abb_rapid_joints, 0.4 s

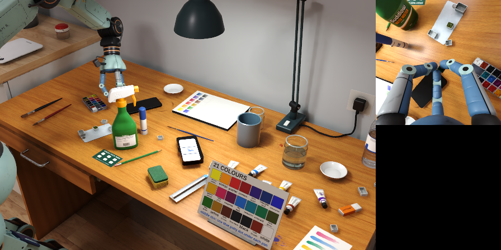R joints -1 55 71 -21 74 -55, 496 -78 830, -42 -34 -84, 29 83 -48, 9, tips 0 -11 144, 12 4 146, -14 4 146. Torso joints 271. Base. Camera -486 -1078 1615, 68 47 -56, 56 -83 -1
MoveAbsJ [-0.7,54.9,70.6,-20.6,74.0,-55.2], vmax, fine, tool0;
g_MoveTo 9.3;
Set_thumb [0.0,-10.7,144.0];
Set_index [12.3,4.4,146.0];
Set_middle [-13.6,4.1,145.6];
Set_torso [271.2];
Set_base [0.0,0.0,0.0];

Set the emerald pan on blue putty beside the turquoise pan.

MoveAbsJ [-6.4,55.9,72.4,-16.0,69.6,-53.2], vmax, fine, tool0;
g_MoveTo 0.0;
Set_thumb [0.0,-10.1,144.0];
Set_index [6.6,3.5,143.0];
Set_middle [-7.8,4.3,143.4];
Set_base [-0.1,-0.1,0.0];
